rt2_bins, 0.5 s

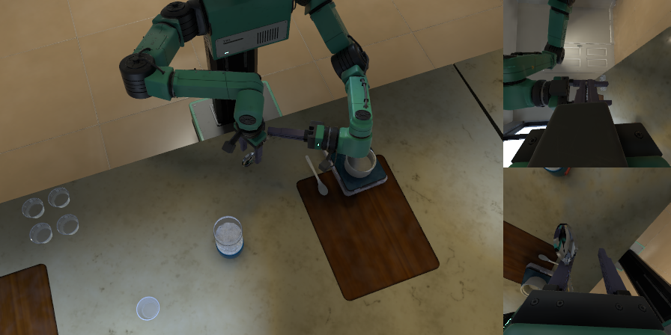R 470 -125 180, 2 1 -100, -90 -43 -2, 44. L 454 -57 235, -51 -86 -8, -6 13 -99, 2. Camera 1028 -318 1363, -40 14 -91, 33 94 0

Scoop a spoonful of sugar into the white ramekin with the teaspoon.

0 126 132 128 128 129 75 102 128 128 128 128 128 128 255
